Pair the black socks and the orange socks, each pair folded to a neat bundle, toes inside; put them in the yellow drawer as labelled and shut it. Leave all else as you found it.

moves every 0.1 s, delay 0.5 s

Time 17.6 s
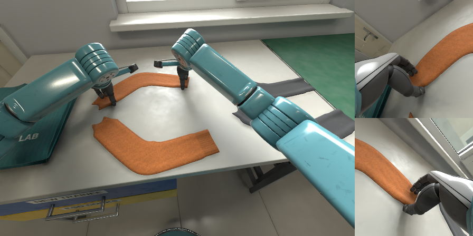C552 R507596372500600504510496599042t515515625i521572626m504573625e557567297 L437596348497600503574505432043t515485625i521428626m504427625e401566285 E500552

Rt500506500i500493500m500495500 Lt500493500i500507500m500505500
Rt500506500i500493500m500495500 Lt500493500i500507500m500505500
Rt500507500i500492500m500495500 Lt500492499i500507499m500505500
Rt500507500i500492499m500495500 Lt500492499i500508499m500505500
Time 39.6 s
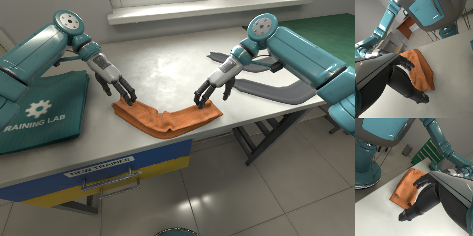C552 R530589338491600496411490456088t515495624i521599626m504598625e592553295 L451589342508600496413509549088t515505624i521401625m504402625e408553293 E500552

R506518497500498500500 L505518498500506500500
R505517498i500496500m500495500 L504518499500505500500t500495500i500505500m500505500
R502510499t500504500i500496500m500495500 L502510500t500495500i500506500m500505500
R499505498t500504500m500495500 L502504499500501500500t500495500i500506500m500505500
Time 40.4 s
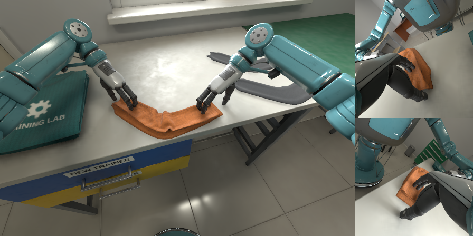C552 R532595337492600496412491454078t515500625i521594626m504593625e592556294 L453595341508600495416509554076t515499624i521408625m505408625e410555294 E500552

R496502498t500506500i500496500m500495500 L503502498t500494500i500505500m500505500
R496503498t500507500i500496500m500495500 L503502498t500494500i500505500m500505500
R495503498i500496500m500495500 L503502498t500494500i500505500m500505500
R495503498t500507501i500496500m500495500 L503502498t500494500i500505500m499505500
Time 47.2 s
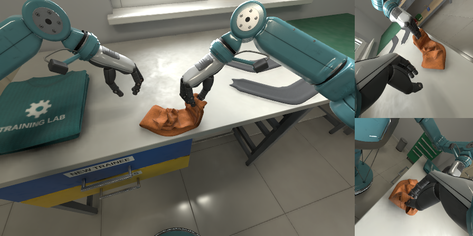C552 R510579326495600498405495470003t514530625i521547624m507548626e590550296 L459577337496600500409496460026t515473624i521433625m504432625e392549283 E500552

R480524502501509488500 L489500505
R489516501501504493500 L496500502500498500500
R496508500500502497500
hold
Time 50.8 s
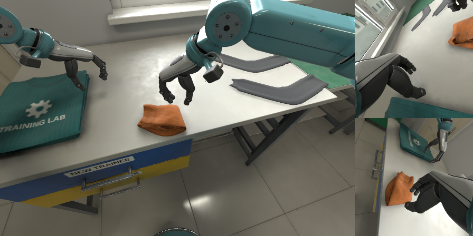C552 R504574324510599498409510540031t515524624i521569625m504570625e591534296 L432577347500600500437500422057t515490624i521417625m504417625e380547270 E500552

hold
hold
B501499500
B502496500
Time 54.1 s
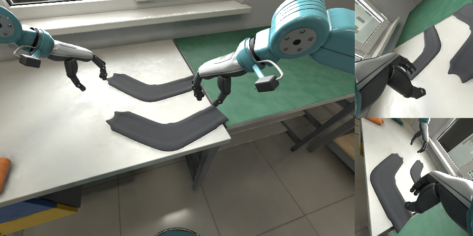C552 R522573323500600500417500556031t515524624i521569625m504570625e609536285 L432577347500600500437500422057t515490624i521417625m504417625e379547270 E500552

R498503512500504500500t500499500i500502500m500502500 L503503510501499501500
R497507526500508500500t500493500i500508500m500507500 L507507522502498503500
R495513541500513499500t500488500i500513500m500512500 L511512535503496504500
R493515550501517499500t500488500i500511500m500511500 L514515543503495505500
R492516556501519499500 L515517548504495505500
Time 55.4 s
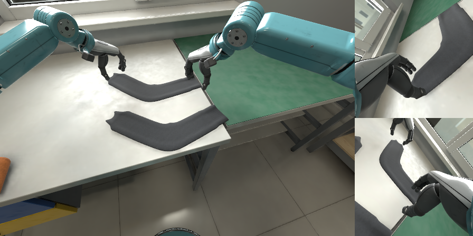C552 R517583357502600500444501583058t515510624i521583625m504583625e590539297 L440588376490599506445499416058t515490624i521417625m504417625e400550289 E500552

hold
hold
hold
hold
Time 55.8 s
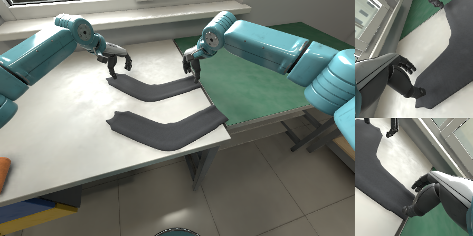C552 R514591376502600500460501591058t515510624i521583625m504583625e574543301 L442593383488599507446500416058t515490624i521417625m504417625e408551294 E500552

hold
R500500500 L500499500
hold
hold
hold
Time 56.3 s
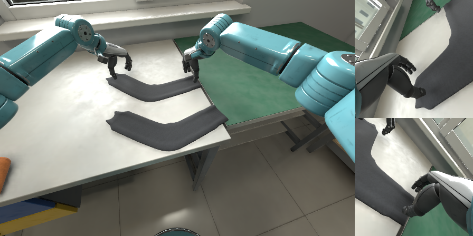C552 R514593379502600501461500592058t515510624i521583625m504583625e571544302 L442593383488599507446500416058t515490624i521417625m504417625e408551294 E500552

R499507501500499499500t500506500i500495500m500495500 L499507499500499500500t500494500i500505500m500505500
R498512501 L498513498500498500500
R498510501500499500500t500506500i500495500m500495500 L498511498i500505500m500505500
Rt500504500i500495500m500495500 Lt500496500i500505500m500505500
Rt500504500i500495500m500495500 Lt500496500i500505500m500505500
Rt500504500i500495500m500495500 Lt500496500i500505500m500504500
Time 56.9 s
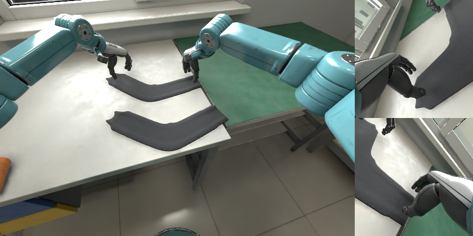C552 R514593379502600501461500592058t515510624i521583625m504583625e571544302 L442593383488599507446500416057t515489624i521417625m504417625e408551294 E500552

R500501500t500504500i500495500m500495500 Lt500496500i500504500m500504500
Rt500504500i500495500m500495500 Lt500496500i500504500m500504500
Rt500504500i500495500m500495500 Lt500496500i500504500m500504500
Rt500504500i500495500m500495500 Lt500495500i500504500m500504500
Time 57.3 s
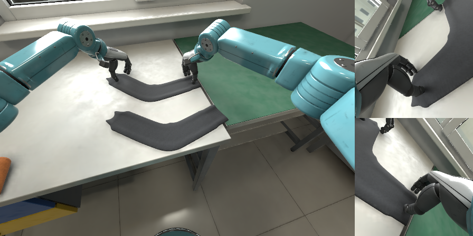C552 R514596379503600501460500591044t515517624i521576625m504576625e570546302 L442596382488599507448500415044t515483624i521424625m504424625e407553293 E500552

Rt500504500i500495500m500495500 Lt500495500i500505500m500504500
Rt500504500i500495500m500495500 Lt500495500i500505500m500504500
Rt500504500i500495500m500495500 Lt500495500i500505500m500504500
Rt501505500i500495500m500495500 Lt500495500i500505500m500504500
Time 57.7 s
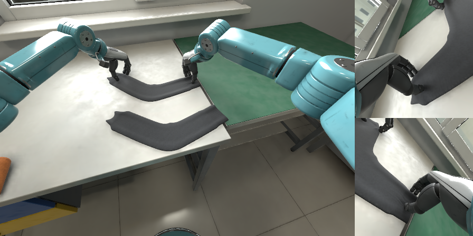C552 R513596379503600501460500591034t515520624i521569625m504570625e570546302 L442596382488599507448500415035t515479624i521429625m504429625e407553293 E500552

Rt501505500i500495500m500495500 Lt500495500i500505500m500504500
Rt500505500i500494500m500495500 Lt500495500i500505500m500504500
Rt500505500i500494500m500495500 Lt501494500i500505500m500504500
Rt500505500i500494500m500495500 Lt501494500i500506500m500504500
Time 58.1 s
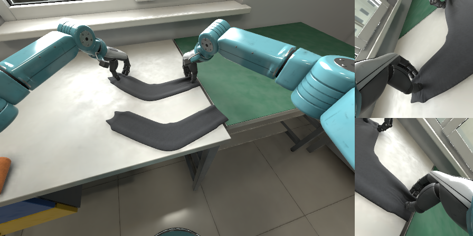C552 R514596379503600501460500591024t515524624i521563625m504563625e570546302 L442596382488599507448500415025t515474625i521434625m504434625e407553293 E500552

Rt500505500i500494500m500495500 Lt500494500i500506500m500505500
Rt500505500i500494499m500494500 Lt500494500i500506500m500505500
Rt500506500i500494499m500494500 Lt500494499i500507499m500505500
Rt500506500m500495500 Lt500494500i500507499m500505500
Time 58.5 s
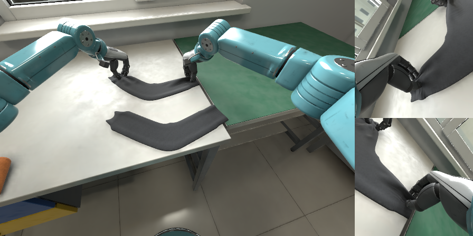C552 R514596379503600501460500591013t515529624i521557626m504557625e570546302 L442596382488599507448500415014t515469625i521440626m504439625e407553293 E500552

Rt500504499i500498499m500498499 Lt500493499i500507498m500505500
R500501501t501511497i499493498m500496498 L500501500t500497499i500503499m500505500
R500496500t502518494i499489495m501493496 L500496500t501495498i500504499m500502499
R500489500t502522492i498487494m501492496 L499489500t501488496i499508497m500503498
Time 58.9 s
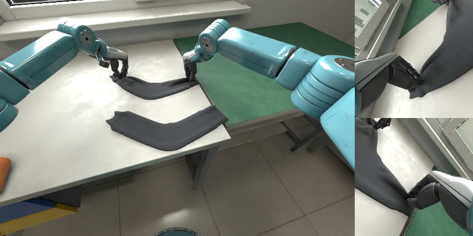C552 R514596379503600501460500591002t515533625i521551626m504551626e570546302 L442596382488599507448500415002t515462625i521446626m504445625e407553293 E500552

R500479500i498486494 L500479500t502482494i498512496m500504497
R500474500 L500474500t502478492i498514494m500506497
R500482500 L500482500
L500493501
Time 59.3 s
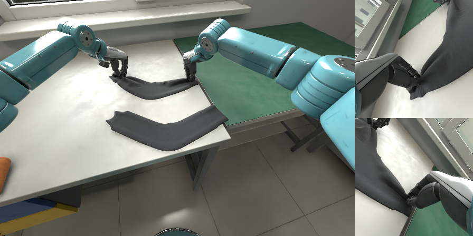C552 R514595379503600501460500591000t515534625i521550625m504549626e570545302 L442596382488599507448500415000t515462626i522448626m504449626e407552293 E500552

L500500501m501505497
hold
hold
hold
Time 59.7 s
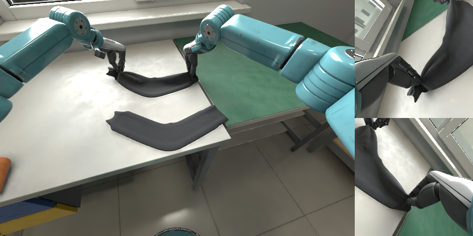C552 R514587379503600501460500591000t514534625i518550625m505548626e570542302 L442587382488599507448500415000t514461625i521448626m503450625e407549293 E500552

R502491492499499499500 L502492491499500500500e493493498
R503481484497498498500 L504482481497499501500
R506471477495497497500 L505470473495499502500
R506466474494496497500e513477497 L506466469492499502500
R506463475492496496500 L507461469491500502500
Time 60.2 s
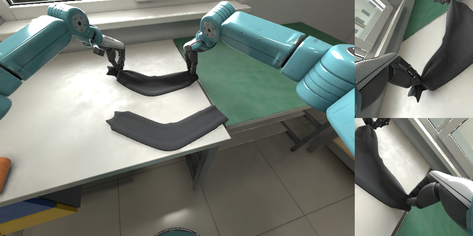C552 R514587379503600501460500591000t514534625i518550625m505548626e570541302 L442586382488599507448500415000t514460625i521448626m504449625e407548294 E500552

R506461475491495495500 L507460469490500502500
R507464472491495495500 L507464466490499503500
R508471467491495496500 L509470461490499503500
R510481461492496496500 L509479456491499502500
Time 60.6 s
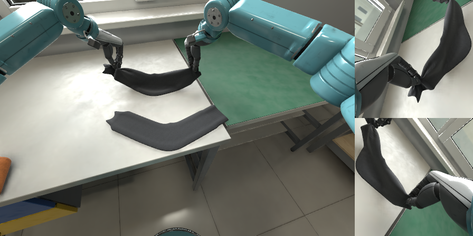C552 R515578372506600496457506590000t514534625i518550625m505548626e574537301 L444578374486599502449495414000t514460625i521448626m504449625e403545292 E500552

R511490457494497497500e524492492 L509489452493500502500e486493490
R512496455495497497500e527495490 L509497450494500502500e484496489
R512500453494497498500e526498490 L509500449494499501500
R512501453494498498500 L509501450494499501500
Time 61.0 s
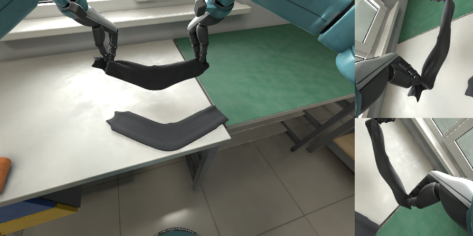C552 R518562359513598485451519585000t514534625i518550625m505548626e577527300 L446562359483598488450481416000t514460625i521448626m504449625e402536291 E500552

R512501453495498497500 L509501450494500501500
R512501453495498497500 L509501449494500501500
R512501453494498498500 L509501449494499501500e492492492
R512502453494497498500 L510501449494499501500e493487492
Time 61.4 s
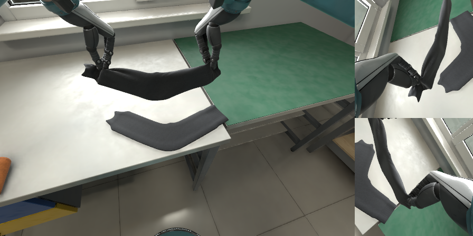C552 R523558341518596478448528581000t514534625i518550625m505548626e586524297 L450558338480596480451472417000t514460625i521448626m504449625e397533288 E500552

R511502453495497498500 L510500449494500501500e495488494
R511501453495498498500 L509501449493500501500e498493497
R511501455495498498500 L509501451493499501500e501492499
R510501461495498498500 L508501457495499501500e502492500
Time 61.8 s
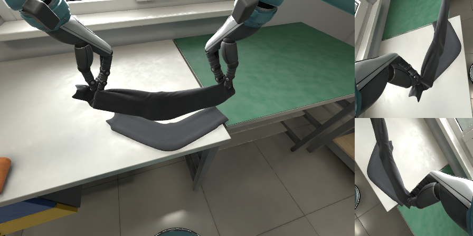C552 R529558320523593473447535577000t514534625i518550625m505548626e596524292 L454558316478594472452465419000t514460625i521448626m504449625e392533284 E500552

R508501469496498498500 L507501466496500501500
R505501479497499499500 L504500478
R503502489498499499500 L502501489498500500500
R500508503 L501508502
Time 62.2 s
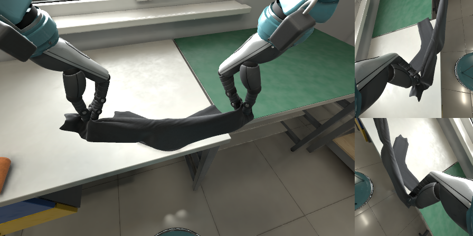C552 R534558300526591468445542572000t514534625i518550625m505548626e604523288 L458558294477591465454458422000t514460625i521448626m504449625e389529281 E500552

R498516514499500500500 L499516514
R498520521 L498520520499500500500
R499521522e499510503 L498521522
R499518525503500502500 L498518525503500498500
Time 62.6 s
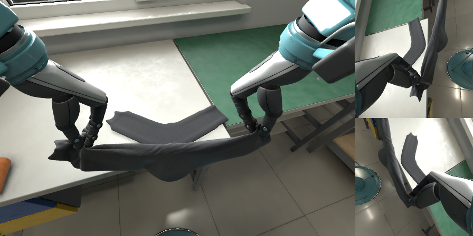C552 R537559288529589464444546569000t514534625i518550625m505548626e607523285 L460559282476589461454454424000t514460625i521448626m504449625e390526281 E500552

R498516528505500504500 L497516528506500497500
R498515529506500505500 L496515529507500496500
R498516530507500506500 L496517529508500495500
R499519529510500507500 L496519529510500494500
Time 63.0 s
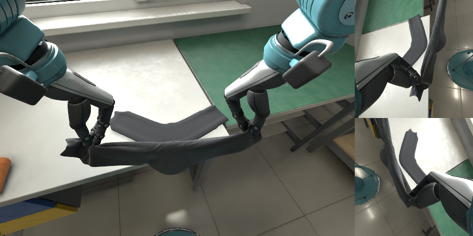C552 R537565294530588463444547568000t514534625i518550625m505548626e607526286 L460565287476588460455453424000t514460625i521448626m504449625e390530282 E500552

R499521528511500508500 L496520528512500493500
R499521525511500509500 L497521526513500493500
R499522524512500509500 L497522523513500493500
R500522522512500509500 L497521521513500492500
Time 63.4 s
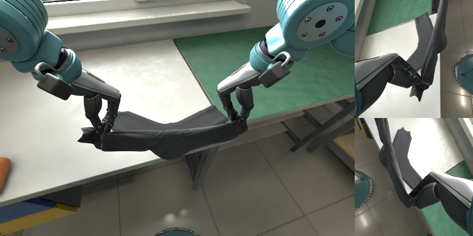C552 R536572306525592469442539571000t514534625i518550625m505548626e608531286 L459572300480592466453461421000t514460625i521448626m504449625e388536281 E500552

R500521520511500509500 L497520520512500492500
R497518518509500508500e505512493 L500518519510500494500
R494515517507500505500 L503516518507500496500
R491511516504500503500 L506511517
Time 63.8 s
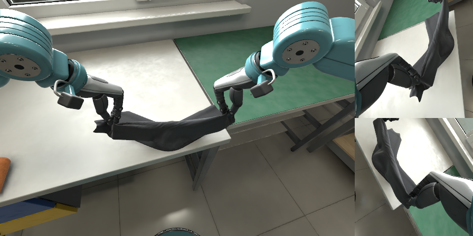C552 R535581319513598484438521576000t514534625i518550625m505548626e611538284 L457581312489598482450479416000t514460625i521448626m504449625e383542276 E500552

R491507513 L507508514501500499500
R495504508 L505504508
L502501502
L500499500501500500500
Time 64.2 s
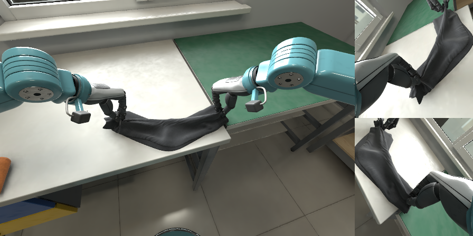C552 R533590328502600498437503577000t514535625i518550625m505548626e615545280 L457590321498600498449497414000t514460625i521448626m504449625e380548270 E500552

hold
L500500500
Rt502520493m500494496 Lt503481493i499513495
R500499500t501507498i502498499m499507501 L500499500t502495498i500499500m500493501
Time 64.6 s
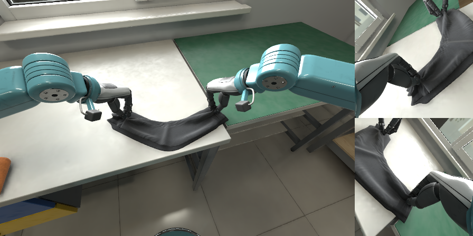C552 R530593332500600500437500577000t514535625i518550625m505548626e612547282 L459593326500600500448499414000t514460625i521449626m504449625e382551272 E500552

R500498500t501481502i504527504m499532503 L500498500t501523502i500473503m500473503
R500497500t501463500i503544501m500542501 L500498500t501538501i501456500m500456500
R500497500t500462499i501538500m500538498 L500498500t501538500i499464499
R500496500i500519498 L500496500t500526498i499479497
R500494500500498500500i500510498m500510498 L500493500500502500500t500513498i499491498m501492499
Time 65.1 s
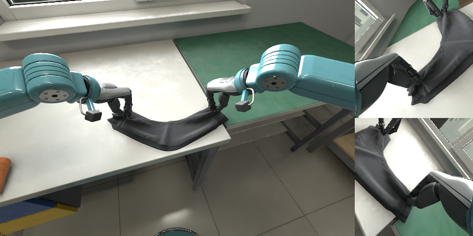C552 R530593332500600500437500577000t514535625i518550625m504549626e612547282 L460592326500600500448500414000t514460625i522449626m504449625e382551272 E500552

R501488499500488501500i500506498 L499487500500512499500
R503483499500476501500 L496483500500524498500m500498500
R504487499500467502500 L495488499500533498500
R504496499500463503500 L495496499501538497500
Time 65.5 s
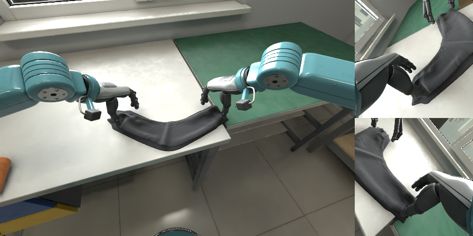C552 R530591332500600500437500577076t515500625i521591627m504592627e612547282 L459591326500600500448500414073t515496626i522408627m504407626e382551272 E500552

R505503499500461503500 L494502500501540497500
R505504498501460503500 L493504499501540497500
R505505498501459503500 L493505499501540497500
R506506498501459503500 L493506499501540498500
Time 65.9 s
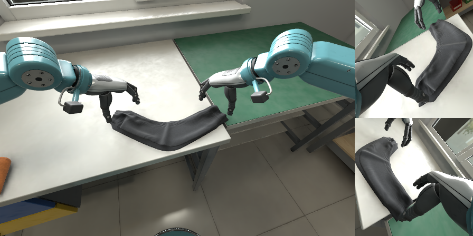C552 R531586332499600500420499560088t515495624i521598625m504598625e613545282 L459586326501600500430501429087t515504625i521402626m504402626e380549271 E500552

R505506498501462502500e477503517 L494506499501539498500
R505505498501466502500e477499516 L495505499501535498500
R504503499501475501500 L496503499500525498500
R502502500500485501500 L497502499500514499500
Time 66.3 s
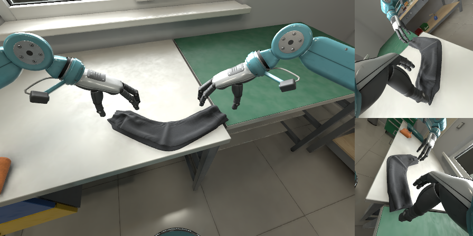C552 R533587331495600499400495508088t515495624i521598625m504598625e611548283 L456587325505600500402505479088t515504625i521402626m504402626e381550271 E500552

L498501500500506500500
R500500500
hold
hold
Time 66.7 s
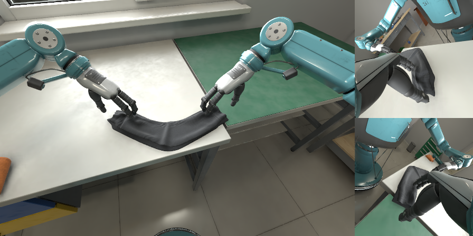C552 R535589330492600496411491456088t515495624i521598625m504598625e602551290 L454589325508600497405509531088t515504625i521402626m504402626e388554279 E500552

R500510498t500503500i500497500m500498500 L501509501501501501500t500498500i500502500m500502500
R500518497500501500500t500506500i500495500m500495500 L502518502501503501500t500496500i500505500m500504500
R500517498500502500500i500495500 L502517502500502500500m500505500
R499510499t500505500i500495500m500495500 L500511501t500496500i500504500m500505500
